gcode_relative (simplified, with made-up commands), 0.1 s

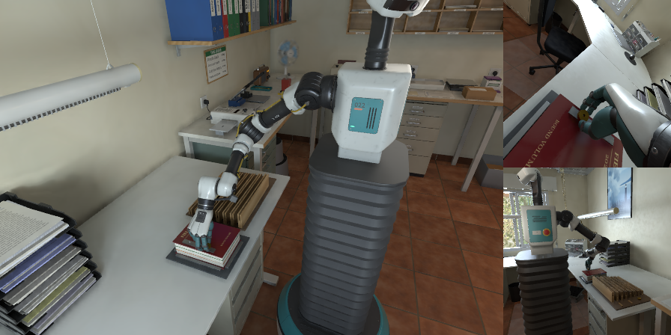R 347 -458 97, 0 0 -100, 99 11 0, 17, tips 14 30 124, 25 62 126, 6 61 125, -10 41 57, -21 41 52. Base. Camera 940 26 864, -77 -37 -51, -42 91 -4

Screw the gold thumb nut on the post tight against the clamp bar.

G91 G1 X-0.2 Y-0.1 Z0.3 A0.1 B0.1 C-8.0 S2.2
M100 (little) -0.5 1.2 -0.1
